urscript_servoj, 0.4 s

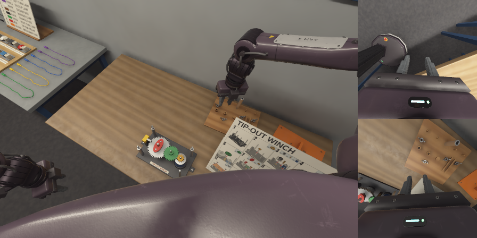R joints 93 51 -114 92 -69 2 135, 496 -288 1038, 0 1 -100, -8 -100 -1, 29. L joints 93 93 -131 114 -54 -15 -145, 287 418 960, 0 0 -100, 95 32 0, 41. Torso joints 920. Base. Head -10 60. Camera 121 -10 1614, 49 -9 -87, -17 -98 0
servoj([1.6293, 0.8839, -1.9826, 1.5990, -1.1972, 0.0300, 2.3594]) # right
rq_move(188) # right
servoj([1.6229, 1.6152, -2.2862, 1.9913, -0.9468, -0.2540, -2.5249]) # left
rq_move(159) # left
set_torso([0.920])
set_base([0.000, 0.000, 0.0000])
set_head([-0.1738, 1.0471])

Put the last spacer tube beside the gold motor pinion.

servoj([1.5828, 0.8652, -1.9905, 1.2096, -1.1817, 0.1455, 2.4710]) # right
servoj([1.6280, 1.6195, -2.2855, 1.9941, -0.9529, -0.2540, -2.5255]) # left
set_torso([0.919])
set_base([0.000, 0.000, 0.0003])
